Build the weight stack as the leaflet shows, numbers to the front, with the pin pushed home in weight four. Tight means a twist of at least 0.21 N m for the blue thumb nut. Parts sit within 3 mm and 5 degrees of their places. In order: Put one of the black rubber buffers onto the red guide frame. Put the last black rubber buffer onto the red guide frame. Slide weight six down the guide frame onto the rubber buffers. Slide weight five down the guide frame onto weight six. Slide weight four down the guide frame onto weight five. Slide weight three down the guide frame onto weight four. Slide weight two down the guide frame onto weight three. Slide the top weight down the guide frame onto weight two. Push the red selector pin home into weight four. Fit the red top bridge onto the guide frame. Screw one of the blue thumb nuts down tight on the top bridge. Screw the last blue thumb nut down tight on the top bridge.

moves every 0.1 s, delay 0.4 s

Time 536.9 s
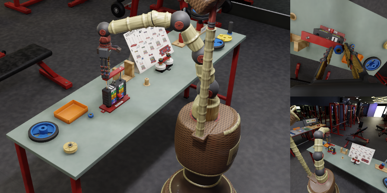C535 R449797748499600501495501400041e552709732

R501498501500444500500
R501498501500444500500
R502499500500443500500
R502498500500443500500
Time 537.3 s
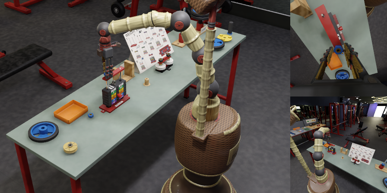C535 R449797748499600501569501428041e552709732

R502498500500444500500
R501498500500448500484
R501498500500466500500
Re496497500
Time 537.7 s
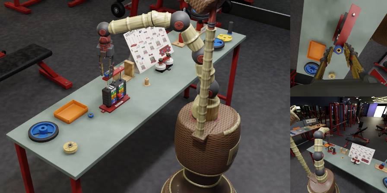C535 R449797748499600501600501500041e552709732

R502498500
R502499500500500500500
hold
hold
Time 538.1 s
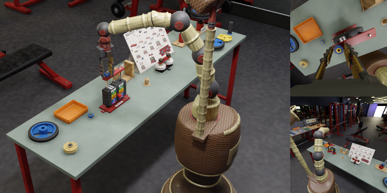C535 R449797748499600501583500556041e552709732

hold
R502498501500504500500
R501498501500522501494
R501498501500543501500
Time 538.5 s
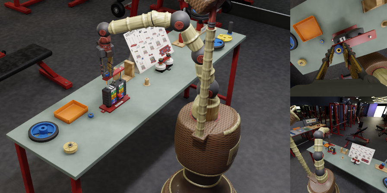C535 R449797748499600501582500557031e552709732

R502498501500554500500
R502498501500556500500
R502498501500556501500
R502498501500556501500
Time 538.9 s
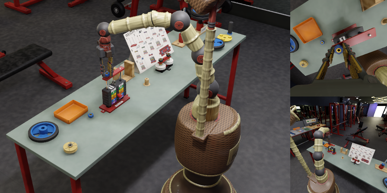C535 R449797748499600501592500539030e552709732

R502498501500556500500
R502498500500557500500
R502498500500557500500
R503498500500556500500
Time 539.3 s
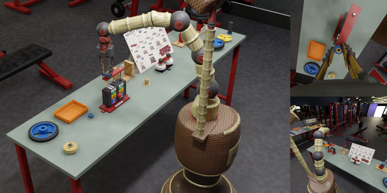C535 R449797748499600501592501461030e552709732

R503498500500556500500
R503498500500557500500
R503498500500557500500
R503498500500556500500
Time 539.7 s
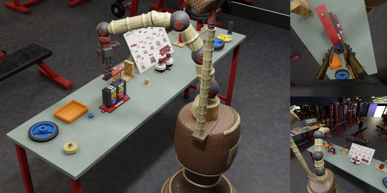C535 R449797748499600500535501406030e552709733

R503498499501556500500
R502498499501556500500
R502498499500557500500
R502498499500557500500
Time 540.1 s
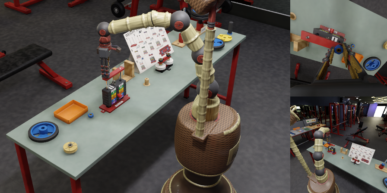C535 R449797748499600500457500410030e552709733

R502498499500556500500
R502498499500556500500
R502498499500556500500
R501498499500557500500
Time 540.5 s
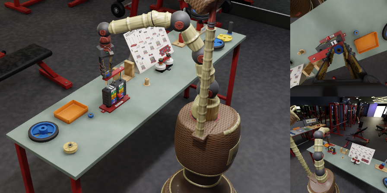C535 R449797748499600501405499469030e552709732

R501498499500557500500
R501498499500556501500
R501498499500556501500
R501498500500553501500
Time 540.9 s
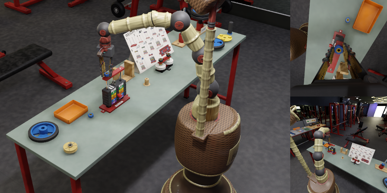C535 R449797748499600501411499546030e552709732

R501498500500534500500
R501498500500513500500
Re496497500
R501498500500500501500
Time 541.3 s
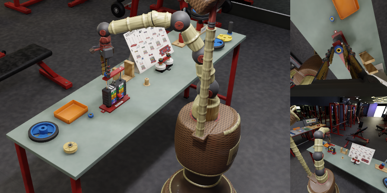C535 R449797748499600501472499596030e552709732

hold
hold
R501498500500500500511
hold
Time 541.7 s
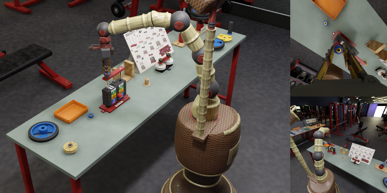C535 R449797748500600501492499600030e552708732

hold
R501498500500500501500
hold
hold
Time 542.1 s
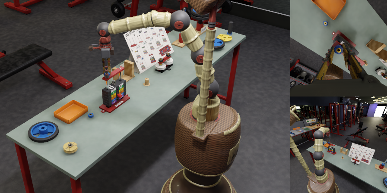C535 R449797748500600501492499600030e551708732

R502498501500496500500
R502499501500478500500
R502499500500457500500
R502498500500446500500
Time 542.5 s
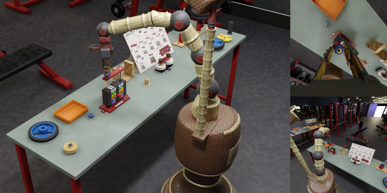C535 R449797748499600501492499600041e552708732

R502498500500444500500
R502498500500444500500
R502499500500444500500
R502498501500444500500
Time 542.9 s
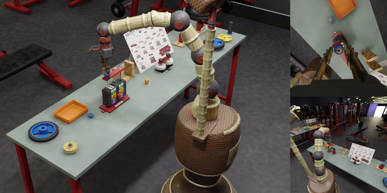C535 R449797748499600501445499584041e552708732

R502498501500443500500
R501498501500443500500
R501499500500444500500
R501499500500444499500
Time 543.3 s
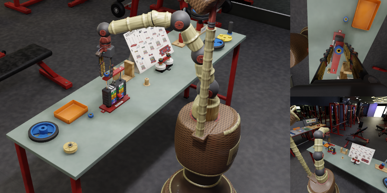C535 R449797748499600501402499519041e552708732

R501498500500444499500
R501498501500444500500
R502498501499444500500
R502498501500443500500
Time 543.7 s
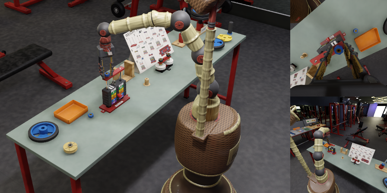C535 R449797748499600501419500442041e552708732

R501498500500443500500
R501498500500444500500
R502498500500444500500
R502498500500444500500
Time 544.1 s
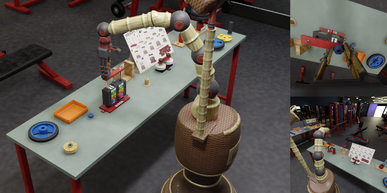C535 R449797748499600501486501401041e552709733

R502498500500444500500
R501498500500444500500
R501498500500443500500
R501498500500443500500
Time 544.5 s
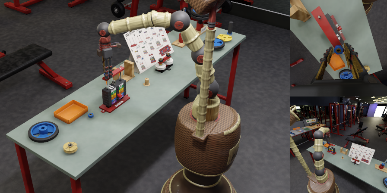C535 R449797748499600501561501421041e552708732

R502499500500444500500
R502499500500444500500
R502498500500447500500
R501498500500466500500
